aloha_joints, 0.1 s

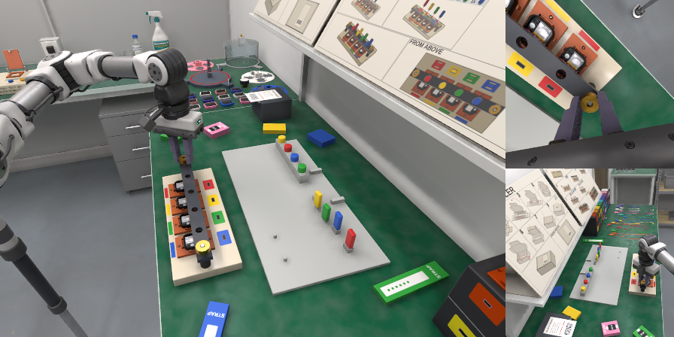R joints -76 95 76 124 78 98 76, 617 88 80, 0 -1 -100, -82 58 0, 23. Torso joints 572. Base. Camera 601 -566 506, 23 77 -59, 95 -30 -2
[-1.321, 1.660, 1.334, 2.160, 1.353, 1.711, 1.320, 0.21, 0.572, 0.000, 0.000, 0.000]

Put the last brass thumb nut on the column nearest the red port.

[-1.322, 1.670, 1.347, 2.157, 1.350, 1.701, 1.849, 0.13, 0.572, 0.000, 0.000, 0.000]
